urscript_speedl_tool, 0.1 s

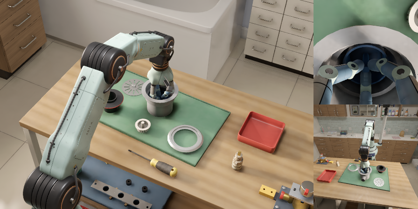R 14 1203 1223, 0 100 0, -99 0 15, 7, tips 0 -12 147, 11 6 147, -9 5 147. Base. Camera 1277, 0 71 70, 100 0 0

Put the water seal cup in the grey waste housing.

speedl(in_tool([0.000, 0.000, -0.011, 0.00, 0.00, 0.00]), a=5)
rq_move(255)
set_thumb([0.000, -0.030, 0.010])
set_index([0.040, 0.030, 0.020])
set_middle([-0.035, 0.020, 0.015])
set_base([0.000, 0.000, 0.00])
